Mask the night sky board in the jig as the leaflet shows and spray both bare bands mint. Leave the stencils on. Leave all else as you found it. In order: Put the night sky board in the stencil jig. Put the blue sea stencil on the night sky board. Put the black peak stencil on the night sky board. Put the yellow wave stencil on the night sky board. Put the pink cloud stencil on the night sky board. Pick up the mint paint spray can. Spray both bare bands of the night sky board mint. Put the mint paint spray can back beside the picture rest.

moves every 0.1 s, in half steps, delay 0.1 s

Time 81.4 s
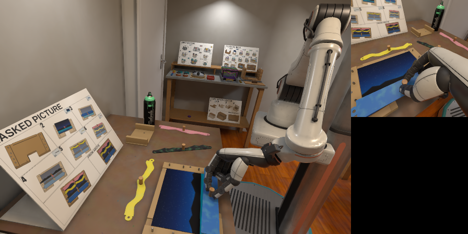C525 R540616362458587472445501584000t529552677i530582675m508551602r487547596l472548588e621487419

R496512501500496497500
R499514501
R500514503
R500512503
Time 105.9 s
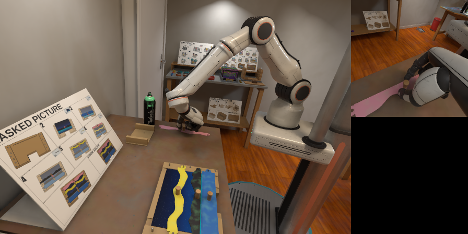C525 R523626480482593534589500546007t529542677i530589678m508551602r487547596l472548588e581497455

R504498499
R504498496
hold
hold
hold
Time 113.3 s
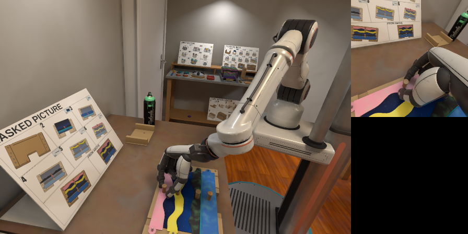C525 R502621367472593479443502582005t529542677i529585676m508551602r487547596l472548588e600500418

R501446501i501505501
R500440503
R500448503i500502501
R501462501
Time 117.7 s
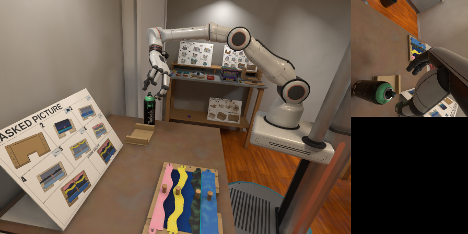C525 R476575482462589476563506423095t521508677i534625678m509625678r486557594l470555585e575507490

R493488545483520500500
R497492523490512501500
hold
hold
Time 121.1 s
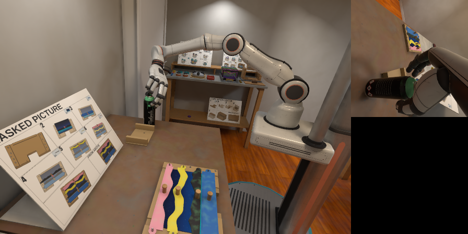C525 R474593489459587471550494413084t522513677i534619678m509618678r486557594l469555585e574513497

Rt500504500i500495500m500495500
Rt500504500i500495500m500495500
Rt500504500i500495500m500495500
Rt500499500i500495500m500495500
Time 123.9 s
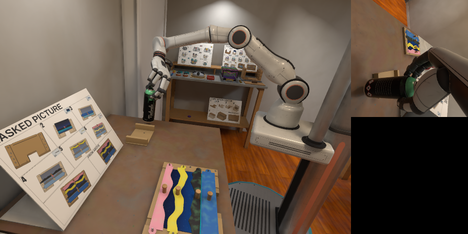C525 R476581482454584471557503418057t522520677i535599678m509596678r486560580l469560573e579503492

R523478443512472522500
R524478441512472522500
R526480443512474522500
R524482444512474522500
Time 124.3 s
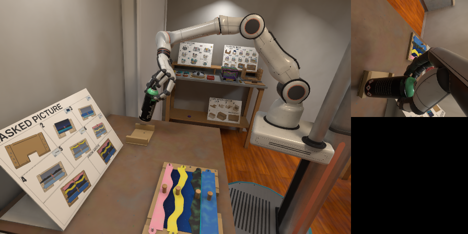C525 R480576469446578468570521432057t522520677i535599678m509596678r486560580l469560573e587492484

R523482443512474522500
R521484444512474522500
R521484444512474522500
R524486444512474522500
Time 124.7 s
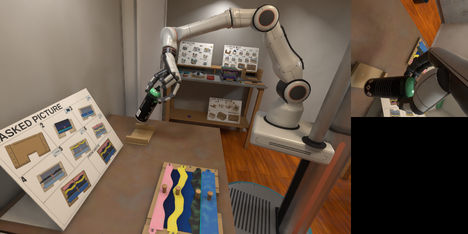C525 R484573456439571464577540450057t522520677i535599678m509596678r486560580l469560573e595484477

R524488444511472523500
R523490443511472523500
R521492444512474522500
R521492444512474522500
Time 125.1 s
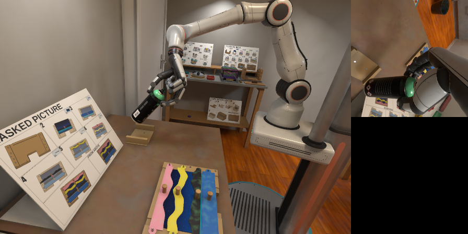C525 R488571443436563457576557470057t522520677i535599678m509596678r486560580l469560573e603478471

R523494445511474523500
R524496444512474524500
R523498445514474523500
R521498444514474523500
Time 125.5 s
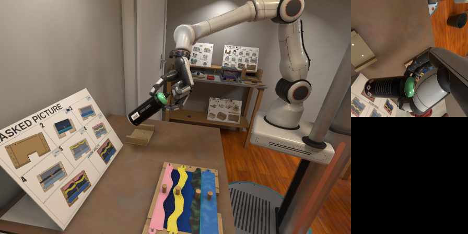C525 R492570430434556449569572490057t522520677i535599678m509596678r486560580l469560573e611475467

R520500445511474523500
R521502444511474523500
R521502444512474524500
R521502444512474524500
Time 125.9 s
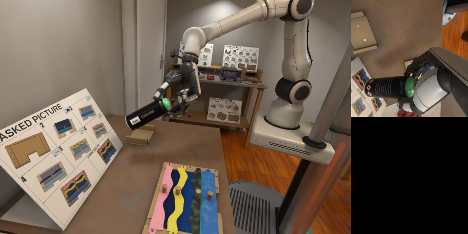C525 R496571417436550441555583510057t522520677i535599678m509596678r486560580l469560573e617473464

R520504445511474523500
R520506448511476523500
R520506448511476523500
R518502452511478520500
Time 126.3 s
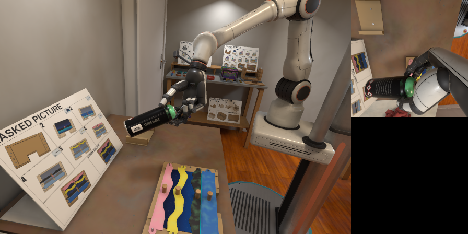C525 R500573404440545433536589527057t522520677i535599678m509596678r486560580l469560573e621471461

R512502464507482516500
R509500478504488510500
hold
hold
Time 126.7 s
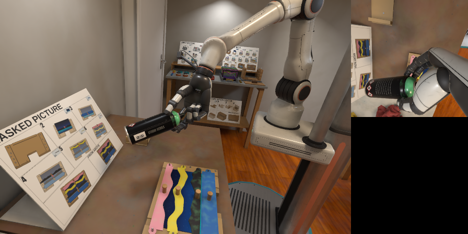C525 R503574395445542428521590537057t522520677i535599678m509596678r486560580l469560573e622471460

hold
hold
Rr500499504
hold
R503498503498500504500r500499504
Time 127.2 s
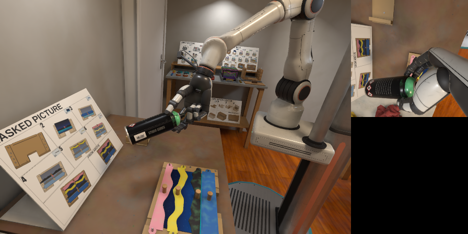C525 R503574395445542428521590537057t522520677i535599678m509596678r486560581l469560573e622471460

Rr500498503
hold
R503496500r500498502
hold
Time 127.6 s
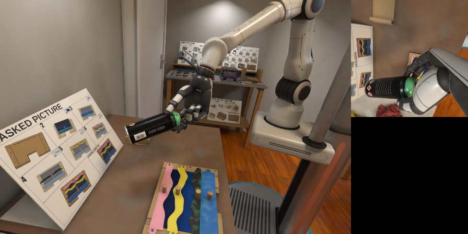C525 R503574395445541428520591537057t522520677i535599678m509596678r486558585l469560573e623471460

hold
hold
Rr500499505
hold
hold
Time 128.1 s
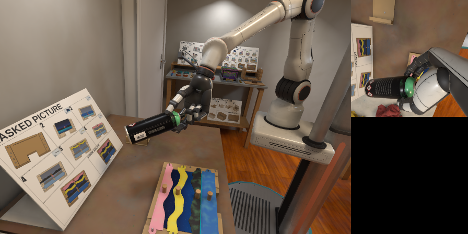C525 R503574395445542428520591537057t522520677i535599678m509596678r486556587l469560573e623471460

Rr500498503
hold
Rr500498503
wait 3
Rr500499504
hold
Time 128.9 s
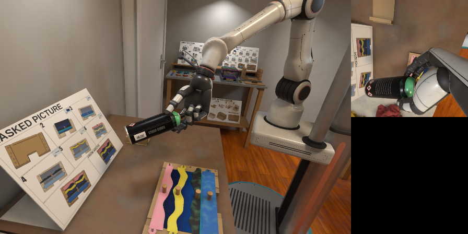C525 R503574395445542428520591537057t522520677i535599678m509596678r486553594l469560573e623471460

Rr500499504
Rr500499504
hold
Rr500498503
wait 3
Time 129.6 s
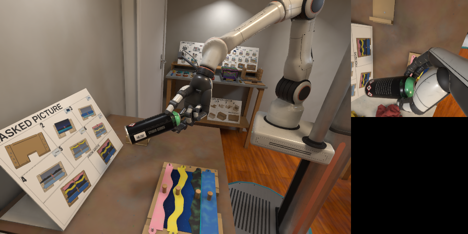C525 R503574395445542428520591537057t522520677i535599678m509596678r487549602l469560572e623471460

Rr500502507
hold
Rr500502507
Rr499502507
Rr499503507
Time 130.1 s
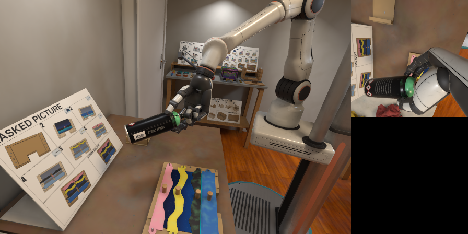C525 R503574395445542428520591537056t522521677i535600679m509597678r487550605l469560572e623471460

Rr499503507
hold
hold
hold
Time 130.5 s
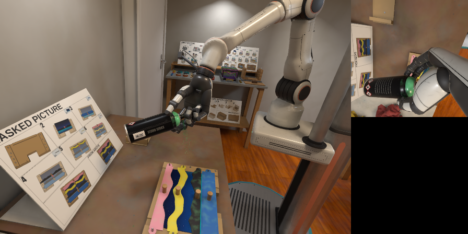C525 R503574395445542428520591537056t522521677i535600679m509597678r486551607l469560572e623471460

Rr500503507
hold
Rr500503507
Rr499503507
Rr499503507
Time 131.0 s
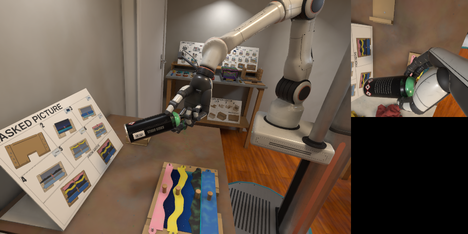C525 R503574395445542428520591537056t523521677i535601679m509597678r486551609l469560572e623471460

Rr499503507
hold
hold
hold
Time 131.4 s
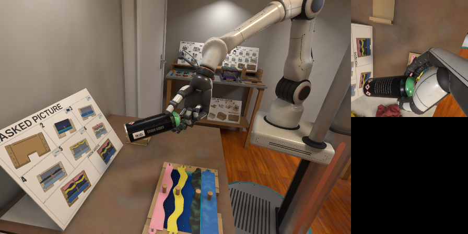C525 R503574395445542428520591537056t523522677i535601679m509598679r485551610l469560572e623471460

R499496482
R497496462
R494498456
R497496465
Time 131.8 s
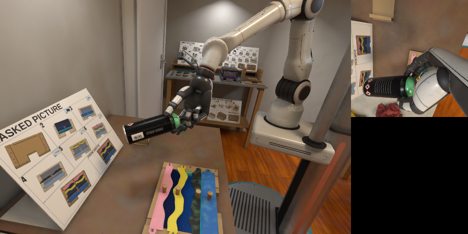C525 R502574391445542428520591537056t523522677i535601679m509598679r485551610l469560572e621472458

R498494469
R498494472
R498496472
R498498474
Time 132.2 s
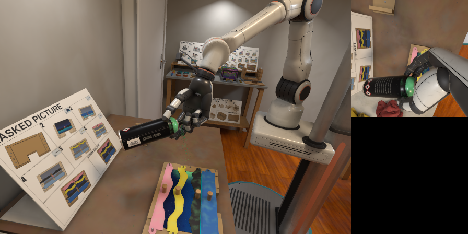C525 R501574383445542428520591537056t523522677i535601679m509598679r485551610l469560572e619473456

R498496474
R498494472
R498496472
R498498474
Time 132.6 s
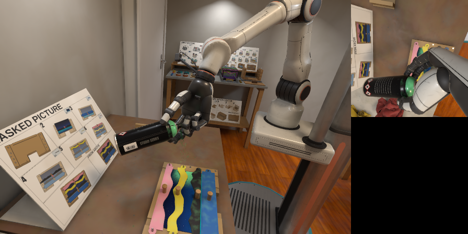C525 R500574377444542428520591537056t523522677i535601679m509598679r485551610l469560572e617474453

R499496473
R499496473499500501500
R498496472
R498496472
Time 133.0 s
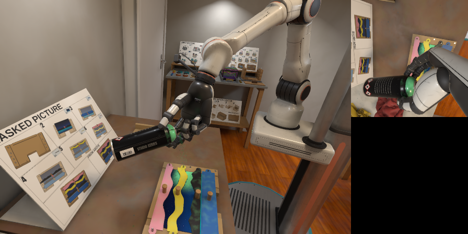C525 R499574371444542428521591537056t523522677i535601679m509598679r485551610l469560572e614475450

R496496473
R498498474
R498496472
R498496472
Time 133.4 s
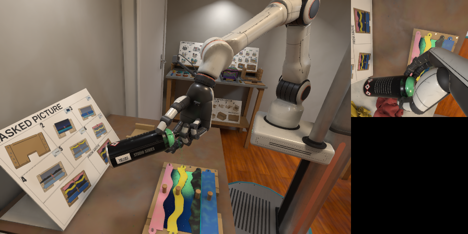C525 R498574364444542428521591537056t523522677i535601679m509598679r485551610l469560572e612477447

R498496474
R498496474
R498496472
R498496472
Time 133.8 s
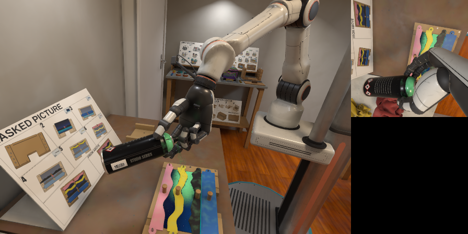C525 R497574358444542428520591537056t523522677i535601679m509598679r485551610l469560572e610479444

R498494474
R498496474
R499496473
R498496472
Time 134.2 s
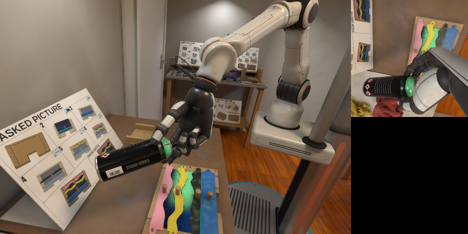C525 R496574352444542428521591537056t523522677i535601679m509598679r485551610l469560572e608481441

R498498474
R496496473
R499496473
R498496472
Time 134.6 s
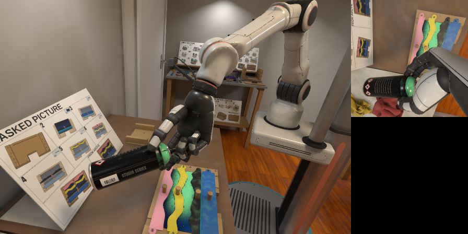C525 R495574345444542428521591537056t523522677i535601679m509598679r485551610l469560572e606484437

R496496473
R498496474
R499494473
R499496473
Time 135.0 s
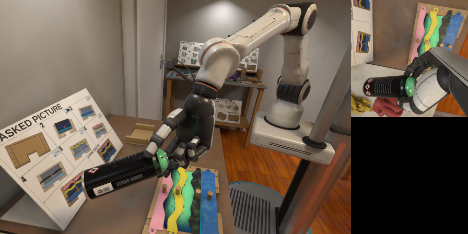C525 R494574339444542428521591537056t523522677i535601679m509598679r485551610l469560572e604487434

R496496473
R496496473
R498496472
R499496473
